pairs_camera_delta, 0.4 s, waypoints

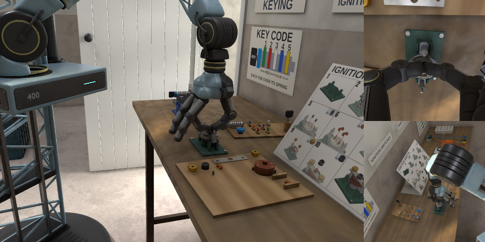R 83 28 887, -4 94 33, -95 7 -29, 0, tips 0 -13 158, 30 107 170, 0 9 160, -30 105 171. Camera 376, 3 -94 -33

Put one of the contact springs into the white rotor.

position x=+0 y=+5 z=+2 thumb thumb_x=+0 thumb_y=+2 thumb_z=-2 index index_x=+0 index_y=+0 index_z=+0 middle middle_x=+0 middle_y=-3 middle_z=-2 ring ring_x=+0 ring_y=+0 ring_z=+0
